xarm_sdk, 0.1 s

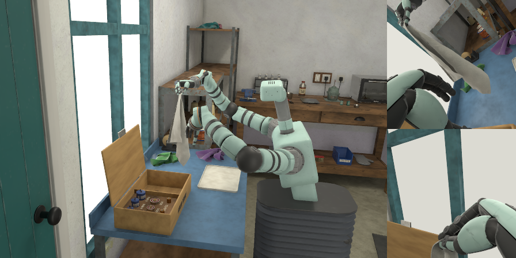R 634 -42 451, 7 83 -55, 96 9 26, 0, tips 13 33 105, 18 39 104, 6 38 106. L 530 168 284, 13 -23 -97, -49 83 -26, 53, tips 13 -7 105, 18 -72 106, 3 -72 105. Base. Camera 291 1589 758, 16 -95 -28, -98 -17 3
right.set_servo_cartesian([633.8, -42.3, 450.9, 154.9, -52.5, 115.6])
right.set_gripper_position(0)
right.move_thumb(12.7, 33.4, 105.3)
right.move_index(18.4, 38.6, 104.3)
right.move_middle(6.2, 38.5, 105.8)
left.set_servo_cartesian([530.5, 168.5, 283.7, -164.8, 0.1, -149.7])
left.set_gripper_position(560)
left.move_thumb(12.6, -6.6, 104.9)
left.move_index(17.7, -72.2, 105.6)
left.move_middle(3.3, -72.2, 105.2)
base.move(0.0, 0.0, 0.0)

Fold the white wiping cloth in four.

right.set_servo_cartesian([633.8, -42.3, 451.0, 154.9, -52.5, 115.6])
right.move_thumb(15.0, 57.3, 94.4)
right.move_index(15.6, 26.5, 98.7)
right.move_middle(4.1, 31.1, 101.5)
left.set_gripper_position(564)
left.move_thumb(12.7, -6.2, 104.9)
left.move_index(17.6, -72.4, 105.6)
left.move_middle(3.3, -72.6, 105.2)
base.move(0.0, 0.1, 0.0)
